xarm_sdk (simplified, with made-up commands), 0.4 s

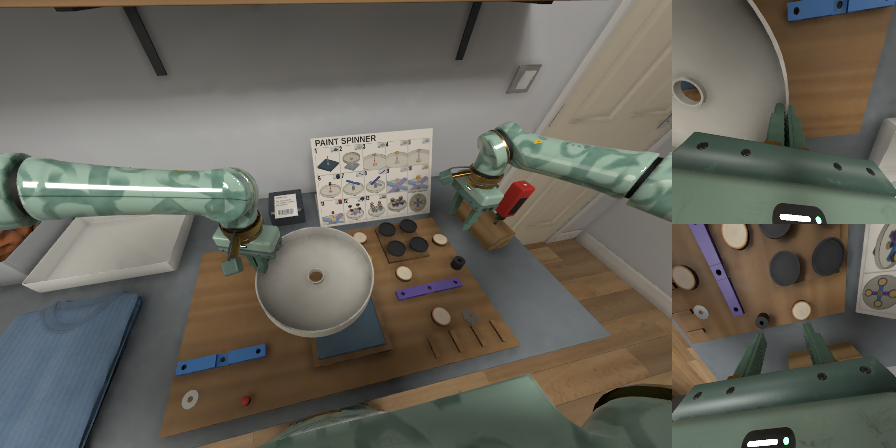R 479 -432 168, 0 0 -100, 100 0 0, 52. L 427 92 173, 0 0 -100, 35 94 0, 3. Base. Head -12 47. Camera 128 -16 604, 67 -14 -73, -20 -98 0
right.set_servo_cartesian([478.5, -432.5, 168.1, 179.9, 0.1, 90.2])
right.set_gripper_position(400)
left.set_servo_cartesian([426.5, 92.5, 172.7, 179.8, 0.0, 159.7])
left.set_gripper_position(22)
base.move(0.0, 0.0, 0.0)
head.move(-11.7, 47.1)

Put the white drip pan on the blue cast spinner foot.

right.set_servo_cartesian([478.5, -432.4, 168.2, 179.9, 0.1, 90.2])
left.set_servo_cartesian([377.3, 38.9, 166.8, 180.8, -0.3, 159.6])
left.set_gripper_position(0)
base.move(0.2, 0.1, 0.0)
